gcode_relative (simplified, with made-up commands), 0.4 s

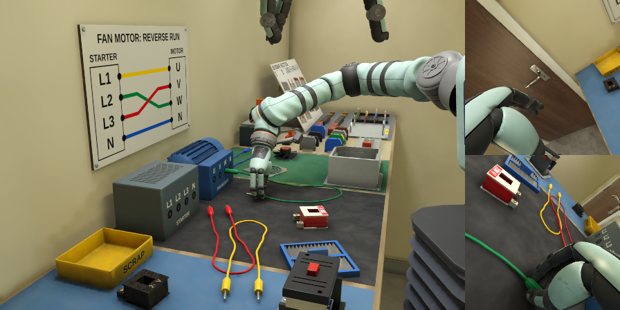R 472 -289 12, 0 0 -100, 42 91 0, 8, tips 13 29 104, 20 49 105, 6 49 105. L 467 310 392, 0 0 -100, -100 0 0, 80, tips 13 6 105, 18 -86 105, 3 -86 105. Base. Camera 558 702 391, -2 -96 -27, -100 2 -1

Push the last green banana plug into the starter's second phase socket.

T1 G91 G1 X1.2 Y2.1 Z39.7 A0.0 B0.0 C0.0 S0.0
